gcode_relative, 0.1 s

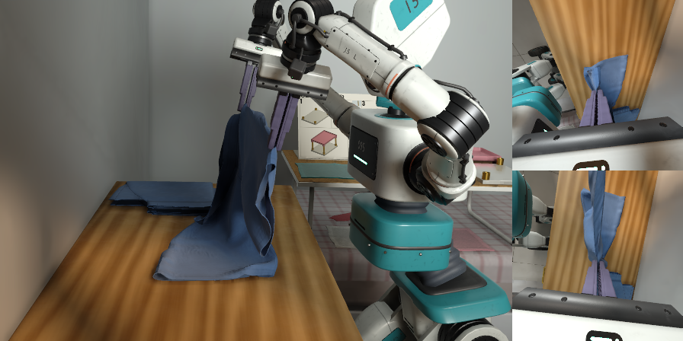R 405 -198 1098, 23 19 -95, 97 -6 22, 4. L 395 223 1084, 13 -39 -91, 99 -6 16, 3. Base. Camera 607 1384 1288, -15 -96 -22, -99 14 4

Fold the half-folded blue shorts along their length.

T1 G91 G1 X-8.4 Y-3.1 Z-8.1 A0.3 B0.8 C-0.3 S0.0
T2 G91 G1 X-6.6 Y-1.9 Z-0.6 A0.1 B1.0 C-0.1 S5.9
